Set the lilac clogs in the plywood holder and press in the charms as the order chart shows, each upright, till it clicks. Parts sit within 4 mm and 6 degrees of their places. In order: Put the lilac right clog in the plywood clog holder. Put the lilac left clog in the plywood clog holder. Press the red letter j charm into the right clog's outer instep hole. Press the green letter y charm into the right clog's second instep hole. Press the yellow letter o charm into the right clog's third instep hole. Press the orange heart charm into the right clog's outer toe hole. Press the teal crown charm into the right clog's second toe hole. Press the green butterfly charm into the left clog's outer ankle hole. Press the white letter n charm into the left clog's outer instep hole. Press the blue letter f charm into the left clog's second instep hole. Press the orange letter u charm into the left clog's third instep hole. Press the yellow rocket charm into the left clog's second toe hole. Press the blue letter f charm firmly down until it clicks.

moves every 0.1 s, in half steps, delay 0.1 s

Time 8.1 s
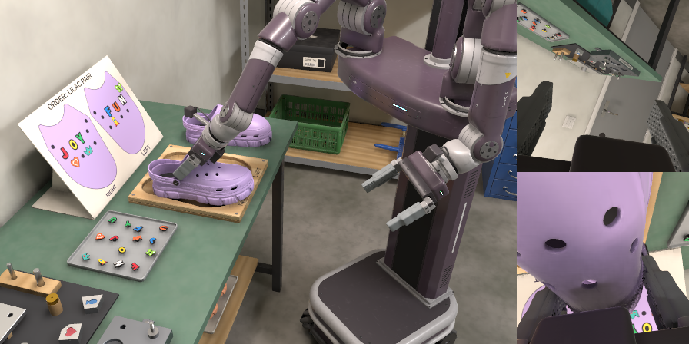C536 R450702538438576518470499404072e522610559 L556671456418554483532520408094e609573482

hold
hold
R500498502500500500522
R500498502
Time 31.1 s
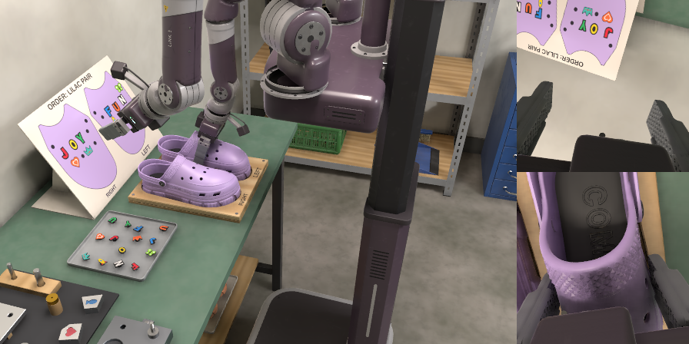C536 R460712569470595509529500596085e486589565 L427637492435554553448520417094e480540467

R502500502
R502502502500500498510 L504502499502498498500
L507518493510484488500
R502496502 L510536486520466476460
R502466502 L504552487533448461460
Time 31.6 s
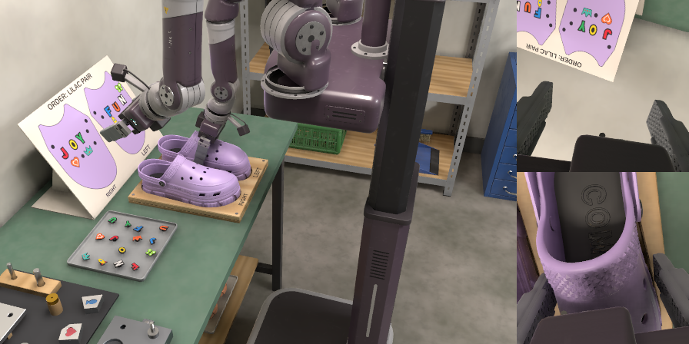C536 R461712569470595509529500596094e486589565 L427639491435555552453525415094e480541467

R504430499 L497562494544436451460
R508398499 L490564500547428448476
R511382496500498500500 L488566502547424448500
R511408484490492502500 L487566505548422450500
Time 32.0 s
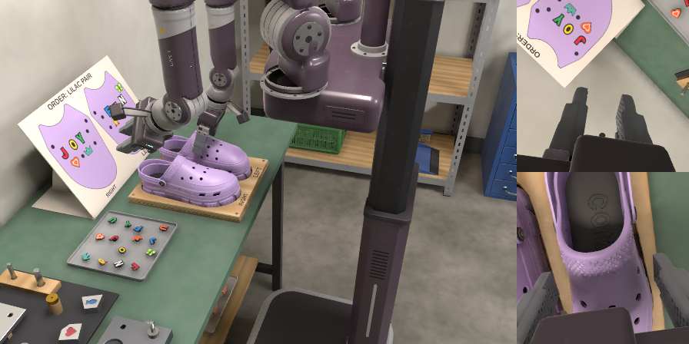C536 R461700568470595509529500596094e487576565 L426651489433562542502558418030e472547467

R507448474478488504460 L487564505547422457500
R505478481470492504460 L489552504538434466500
R504490487464500505460 L491540504528448474500
R504496487460504504460 L491534504523456479500
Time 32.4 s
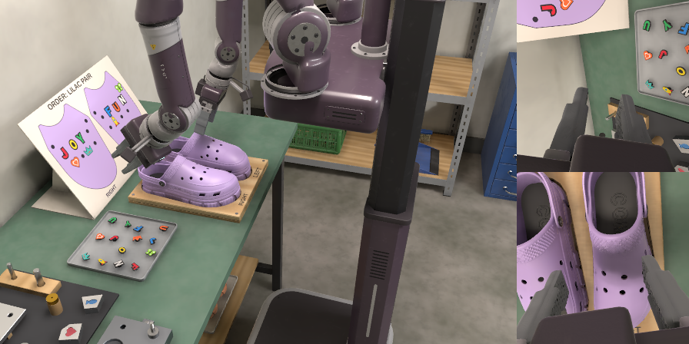C536 R462687564468594495523513597058e495564569 L422665490435570530557570458030e463556473

R505496485456504502460 L493536503525454479500
R503496481445504500480 L488548502532438476500
R502494477434500494500 L486558503540422472500
R504496477433486488500 L485564505543414471500
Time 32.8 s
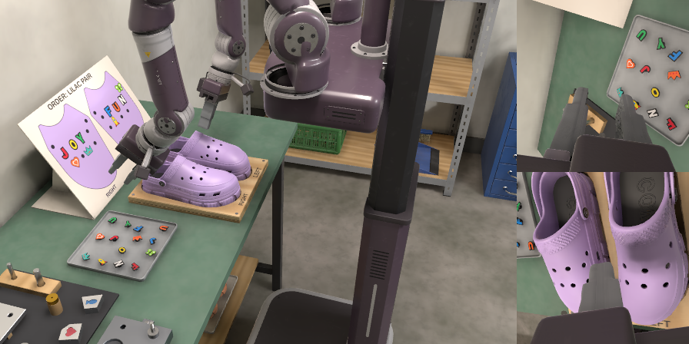C536 R462686561466588467525542587000e489566580 L420673491438575521577564497030e458562478

R505498481442474486500 L485564505541410472500
R508500488466478490500 L485564505538412473500
L486566503529422468500
R506498497496498501500 L486576501511450451500
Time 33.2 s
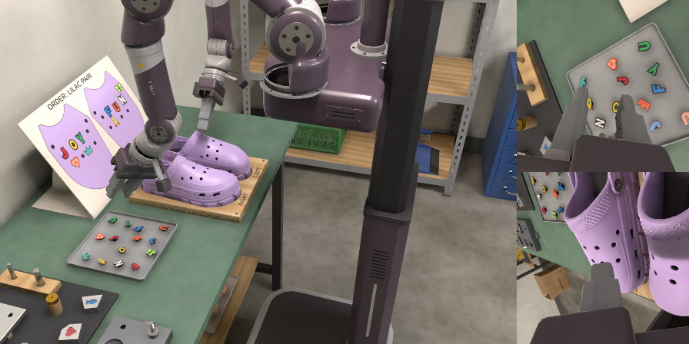C536 R462686557479572434521569569000e481575594 L415687492444583508568540562030e452571486

L484580501499480439500
L482580503495498440500
L484574503494502448500
L492562501496500460500
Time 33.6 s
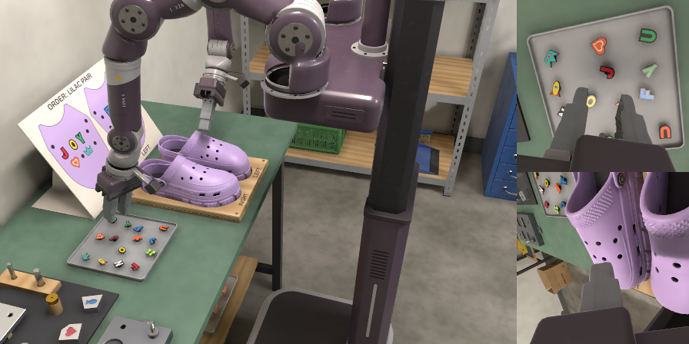C536 R462685557479571433520571568000e481576595 L411705493478597502561513578030e445583490

L498544498496500470500
L502522500
L504506499499500496500
hold
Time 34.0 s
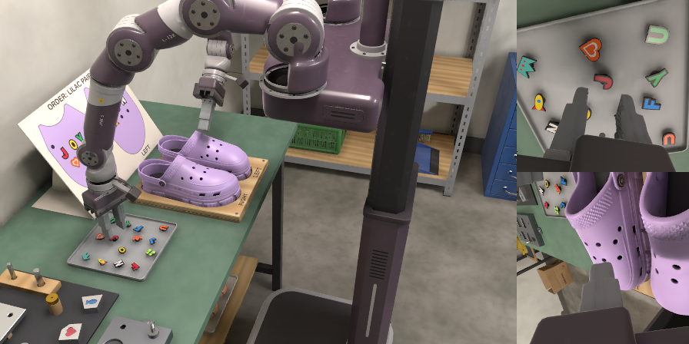C536 R462686557479571432521571568000e481576595 L409715493500600500563500577030e442597490

hold
hold
hold
L502496500
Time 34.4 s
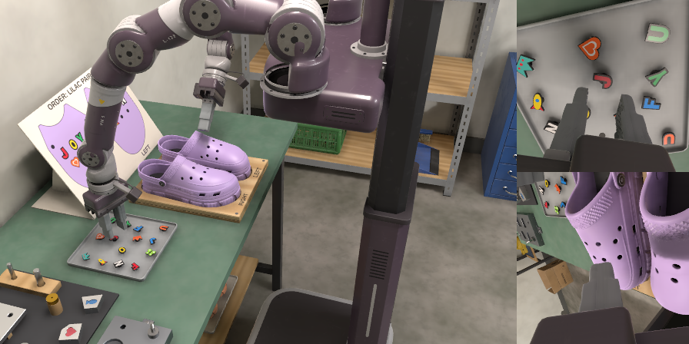C536 R462686557479571432520571568000e481576595 L410715493500600500563500578030e442597490

hold
L502496502
hold
hold
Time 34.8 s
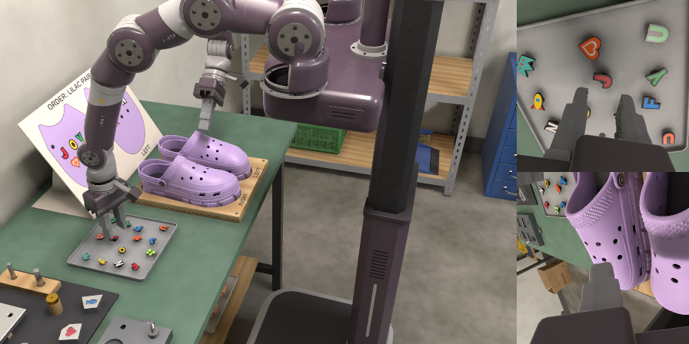C536 R462686557479571432520571568000e481576595 L410715493500600500563500578030e442596490

L502502500
L494520503
R502498500 L485538509
L489536508
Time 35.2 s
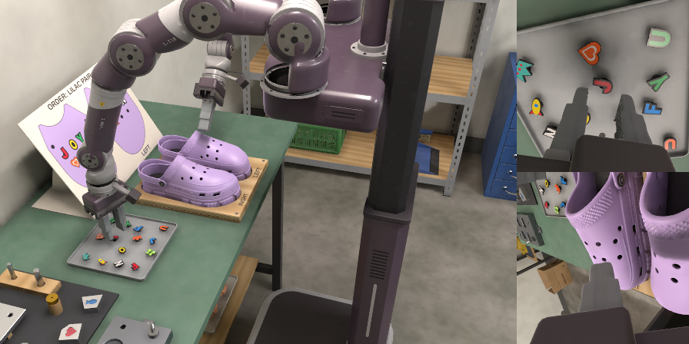C536 R462686557479571432520571568000e481576595 L409718494500600500563500578030e442599490

L496524503
L502512500
L502508500
hold
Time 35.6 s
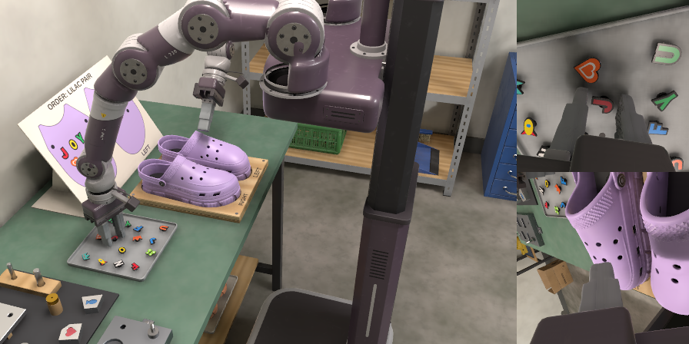C536 R462685557479571432521571568000e481576595 L407723494500600500563500578030e443606491

hold
hold
L504498499500500500470
hold
hold
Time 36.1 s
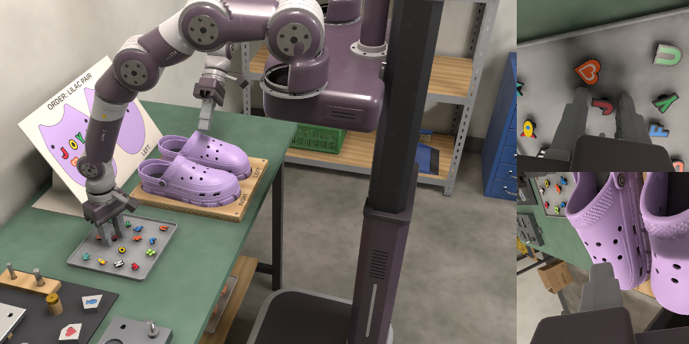C536 R462686557479571432520571568000e481576595 L407723494500600500563500578021e443607491

hold
L507488505
L519470513500504502500
L533452522501508504500
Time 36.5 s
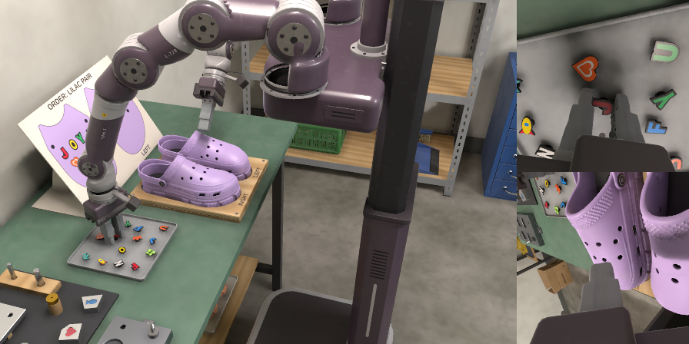C536 R462686557479571432521571568000e481576595 L409721495499600500564500577021e443603491

L549440531501510506500
L560434539501512506500
L568434546501516506500
L572438547501520504500
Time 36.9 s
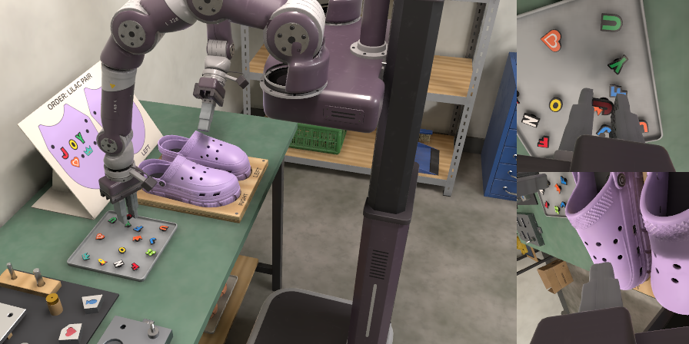C536 R462686557479571432520571568000e481576595 L418710502495600501569503572021e444590496

L574440549503520504500
L577440551503522506500
L577440551503524507500
L577448553504528509500
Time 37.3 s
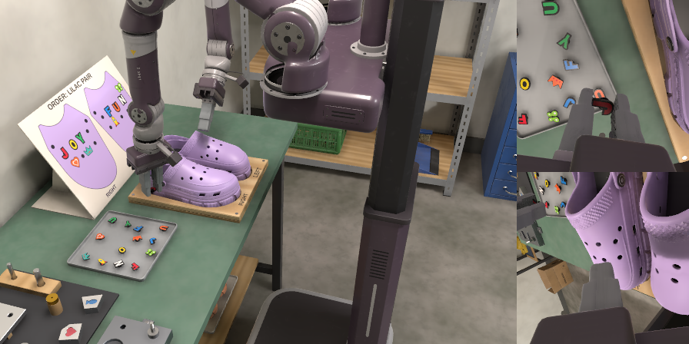C536 R462686557479571432520571568000e481576595 L433697512490599503579506561021e451574505

L582456556504534511500
L586474555501550514500
L586494555497572515500
Re502500500 L579514550490582514500e543520575
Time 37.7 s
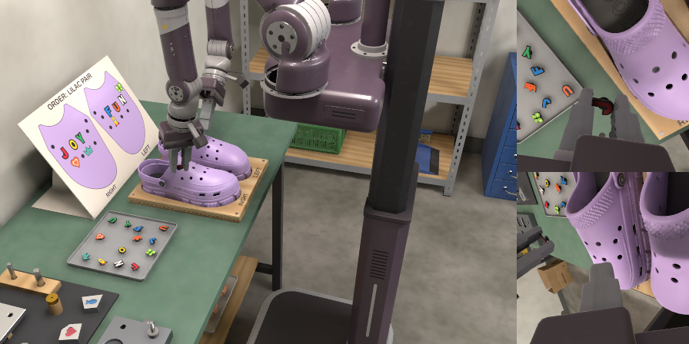C536 R462685557479571432520571568000e481576595 L450690523482598507593514535021e462565515

L567528540488578512500
L553530533490566510500
L544522526494554509500
L530510521497536507500
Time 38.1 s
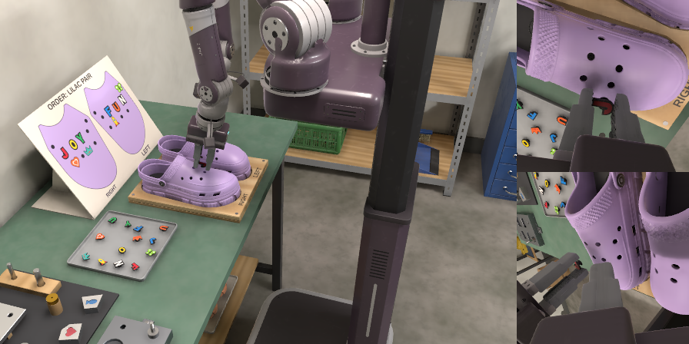C536 R462686557479571432520571568000e482576595 L463695532478597510596523483021e470570530

L516502509498518502500
hold
hold
hold
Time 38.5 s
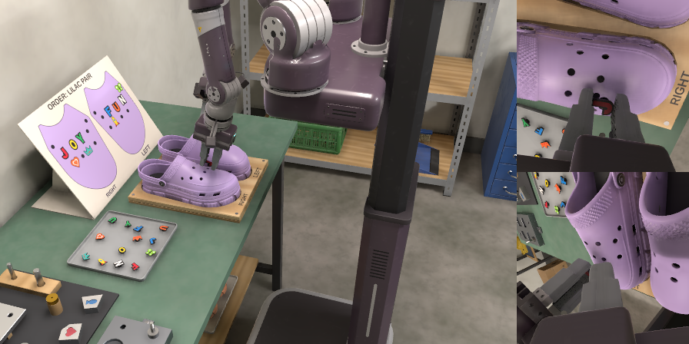C536 R462685557479571432520571568000e482576595 L465696534478597511593525472021e474572533

hold
L493508493500496500500
L484514489502494500500
L486516490502494500500
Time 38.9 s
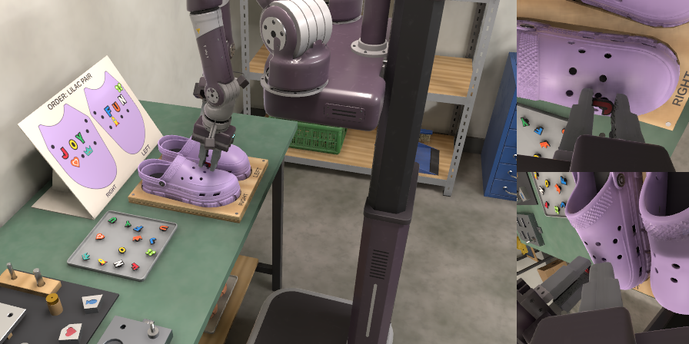C536 R462685557479571432520571568000e482576595 L464697534478597511593524473021e473573533

L493512495
L498508498
L500508500
hold
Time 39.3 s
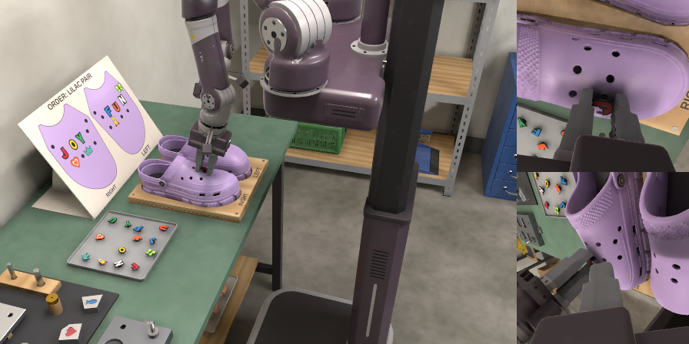C536 R462685557479571432520571568000e482576595 L462700533478597511594524475021e471576532

hold
hold
L502498498
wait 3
L502500498
hold
L502498498
hold
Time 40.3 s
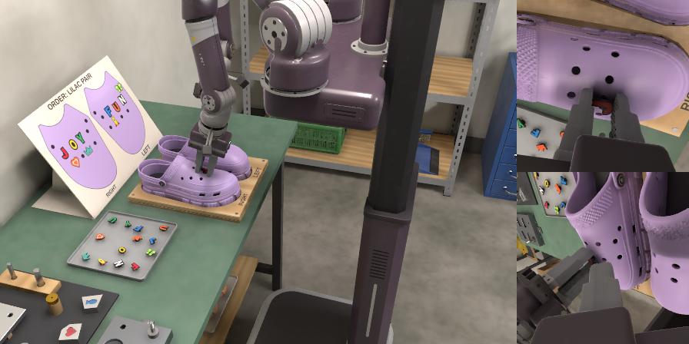C536 R462685557479571432520571568000e482576595 L462701533478597511594524475021e471577532

hold
L502502500
L500504500
L500502500500502500500
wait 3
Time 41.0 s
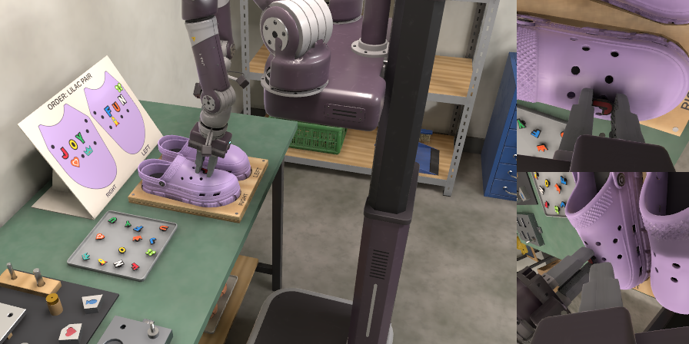C536 R462685557479571432520571568000e482576595 L462701533478597511594524474021e470577531

L502500498500500500510
L502500498500500500507
hold
hold
L502498500
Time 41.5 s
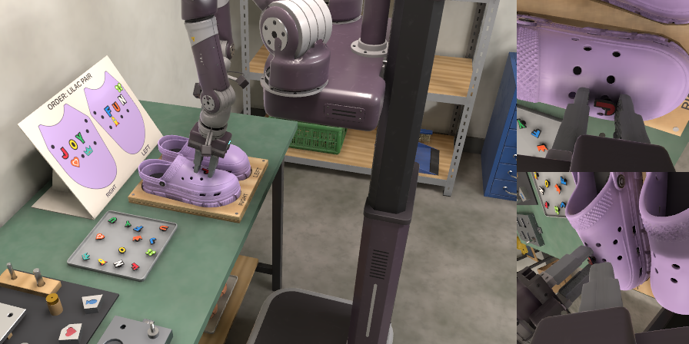C536 R462686557479571432520571568000e482576595 L462701533478597511594524474028e470577531

L504490497
L506482497
L506486497
hold
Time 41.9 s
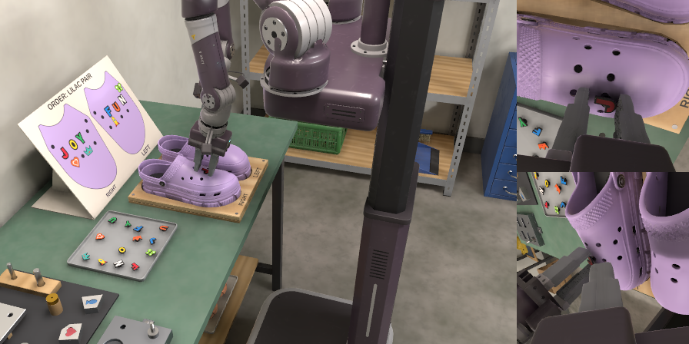C536 R462685557479571432520571568000e482576595 L463699533478597511594524474028e471574531

hold
hold
hold
hold
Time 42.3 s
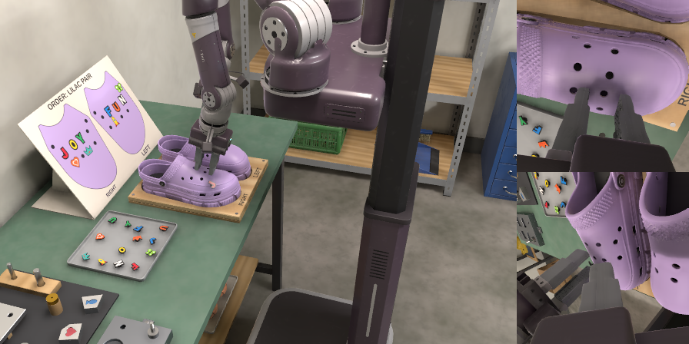C536 R462685557479571432520571568000e482576595 L463699533478597511594524474028e471574531

hold
hold
hold
hold
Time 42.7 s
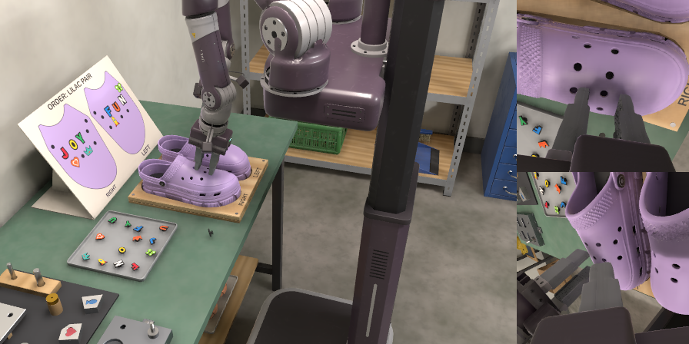C536 R462685557479571432520571568000e482576595 L463699533478597511594524474028e471574531

hold
hold
hold
hold
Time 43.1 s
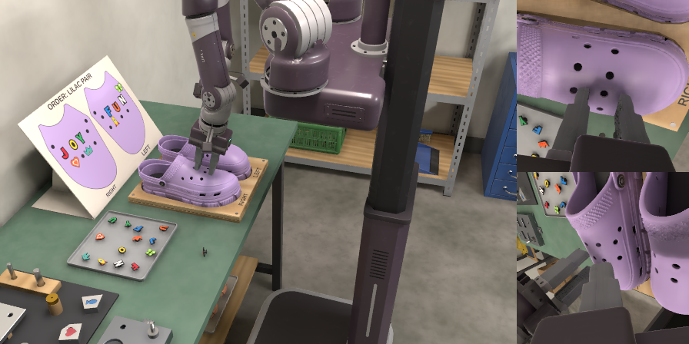C536 R462685557479571432520571568000e482576595 L463699533478597511594524474028e471574531

hold
L501496496
L503482483498502498500
L503468465493506495513
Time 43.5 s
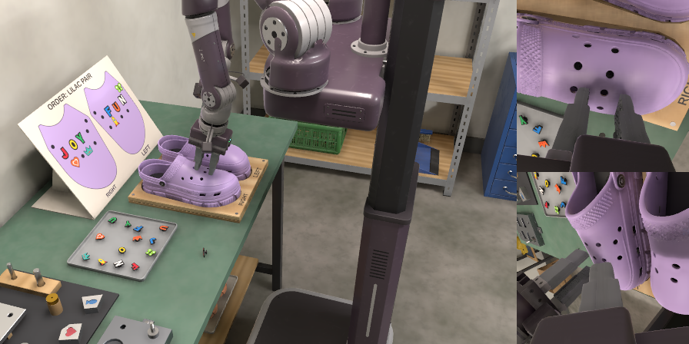C536 R462685557479571432520571568000e482576595 L463698532478597511594524474028e471574531

L503468438490514492500
L497478417490518490500
L492488402490518488500
L487496399491514487500
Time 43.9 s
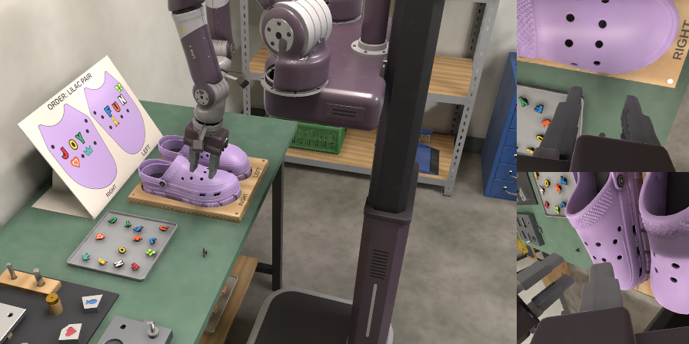C536 R462685557479571432520571568000e482576595 L462692518485599506592516464041e465568522

L488502407493502485500
L493508418493488483500
L494514436493482485500
L498516456494482489500
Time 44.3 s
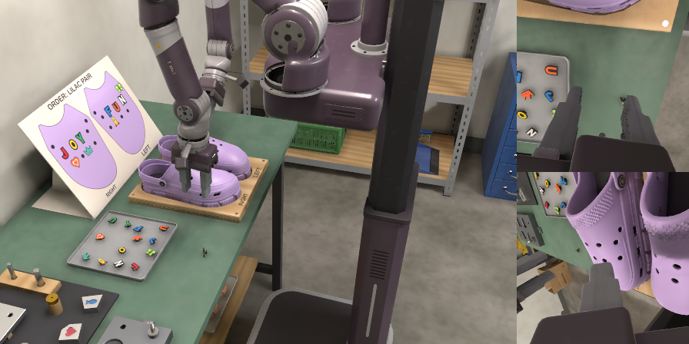C536 R462685557479571432520571568000e482576595 L460694500496600502593504464041e454568502

L500510478497488494500
hold
hold
hold
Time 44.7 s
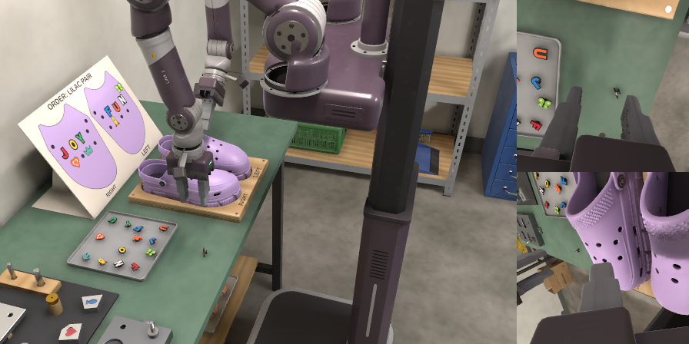C536 R462685557479571432520571568000e482576595 L459696495500600501596500470041e452570496

hold
hold
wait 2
R516494487496502499500 L502500502500500500460
R529492472487504496500
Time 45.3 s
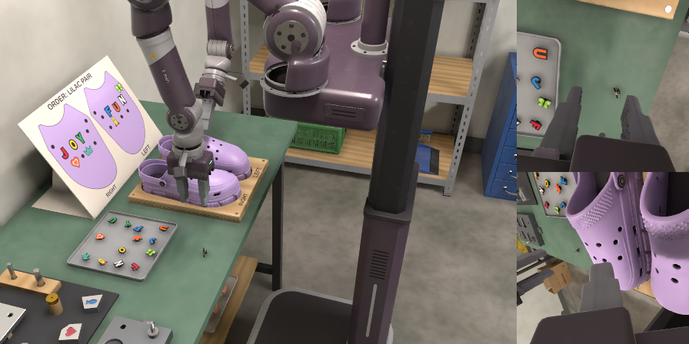C536 R462685557479571432521571568000e482576595 L459696495500600500596500471041e452570497

R541490458475512499500
R546488453470520502500
R544486455488512502500
R539486460513498502500
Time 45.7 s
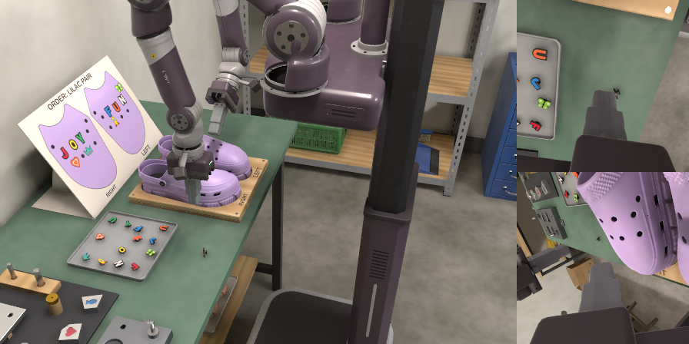C536 R471684548473560424527580553000e483580595 L459696496500600500596500471000e452570497

R536490465525486501500
R527492472523482502500
R515494485514488499500
L500498500
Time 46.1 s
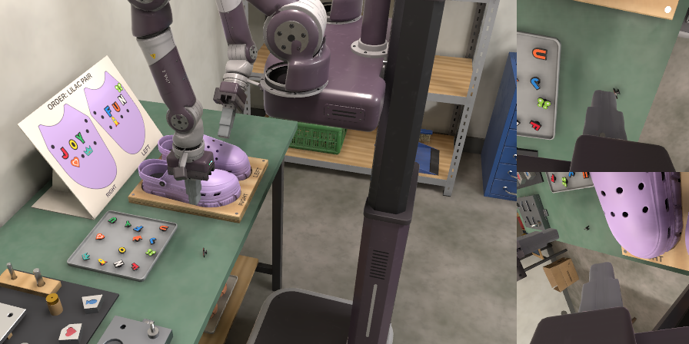C536 R477682542479570432521571567000e484573584 L459696495500600500596500470000e452570497

hold
hold
L510498476500488502500
L517498448500474502530
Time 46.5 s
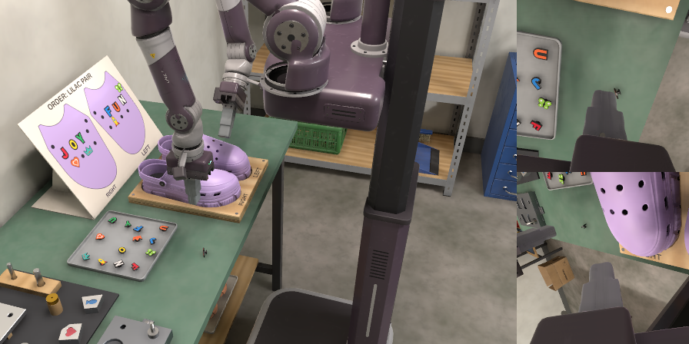C536 R477682542479571433521571568000e484572583 L459696495500600500596500471000e452570497

L522498423499460506500
L525498408498454513500
L528498399495464515500
L529498395490480514500
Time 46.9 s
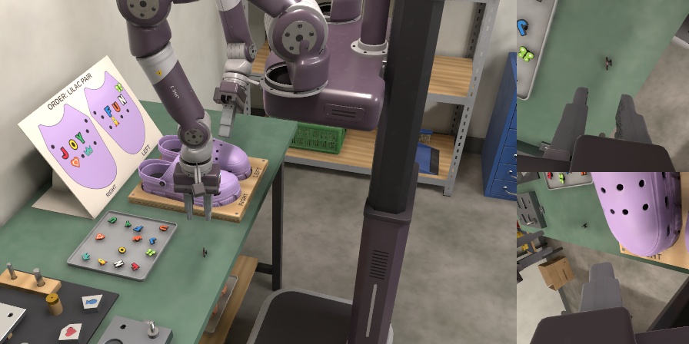C536 R477682542479571432521571568000e484572583 L464696478494600500600506499030e452571480

L531498392483500509500
L530498390478516502500
L530500389475524497500
L528500389475528495500
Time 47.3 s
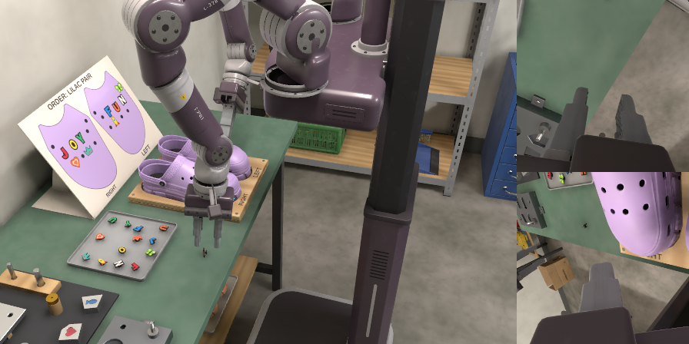C536 R477682542479571432521571568000e484572583 L470696455489599489599511495030e459572455

L527498397475528495500
L525498408474526493500
L521498427478520494500
L516498444485514495500
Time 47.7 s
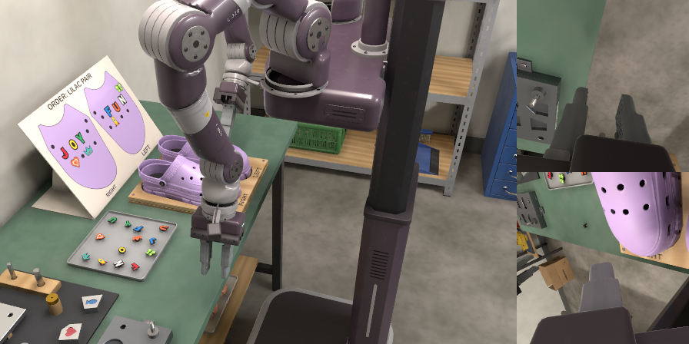C536 R477682542479571433521571568000e484572583 L475696434490596475597504475030e469573439

L510496468491508496500
hold
L502498500
L500500500498500500500
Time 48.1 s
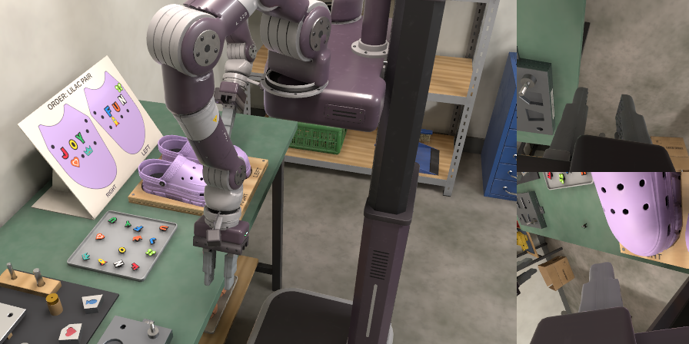C536 R477682542479571433521571568000e484572583 L477696429491595471595500470030e473574435

hold
L502498502
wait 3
L503496504
hold
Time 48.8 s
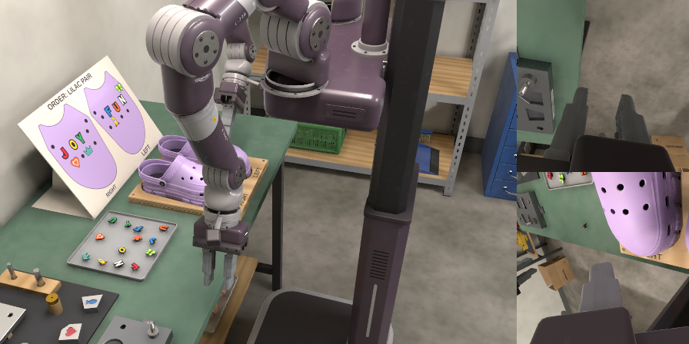C536 R477682542479571433521570568000e484572583 L477696429491595470595500470030e473574435

hold
hold
L502498502500500500540
L502498502500500500540
L502498502500500500540
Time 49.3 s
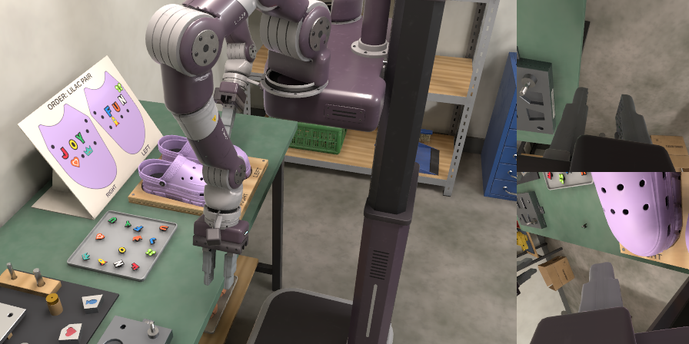C536 R477682542479571433521570568000e484572583 L477695429491595470595500470041e472574435

L502498502500500500524
hold
hold
hold
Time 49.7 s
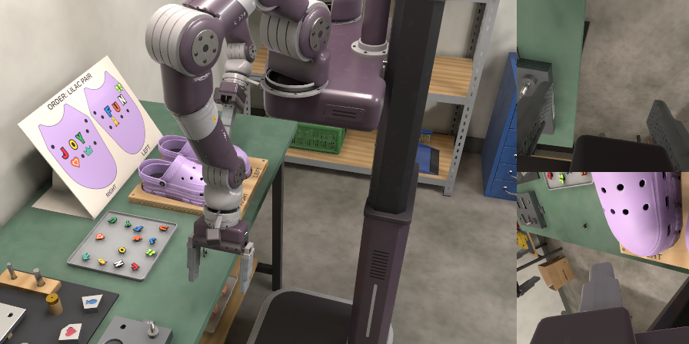C536 R477682542479571433521570568000e484572583 L477695429491595470595500470094e472574436

hold
L496500521498506502500
L488502543497510505500
L481502563492508514500
L478502575494500520500
L474504586512490510500
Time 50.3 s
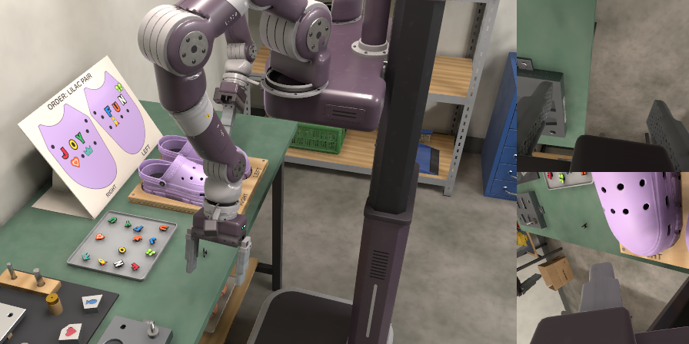C536 R477682542479571433521570568000e484572583 L474696436486594468594503466094e467576442

L472506591531484494500
L473504584534488483500
L477504572529498480500
L483502558523506483500
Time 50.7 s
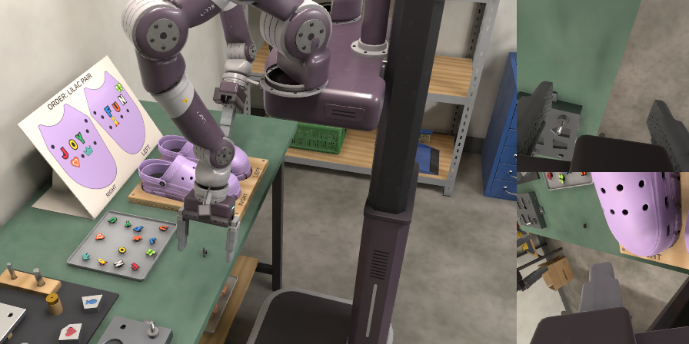C536 R477682542479571433521570568000e484572583 L467698456490598483597505475094e456574461

L486500543516508487500
L493498526509506492500
hold
hold
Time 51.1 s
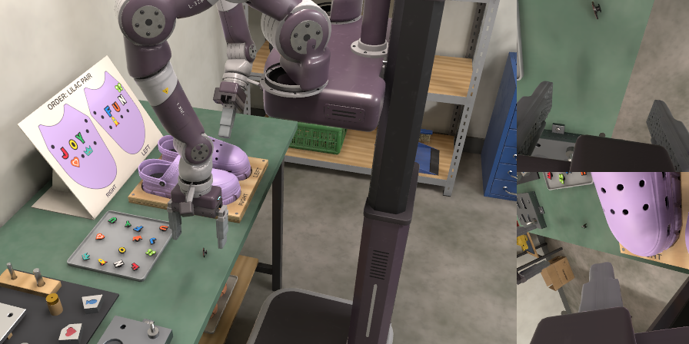C536 R477682542479571433521571568000e484572583 L464698464498600492596500471094e453573465

hold
hold
hold
L500500500
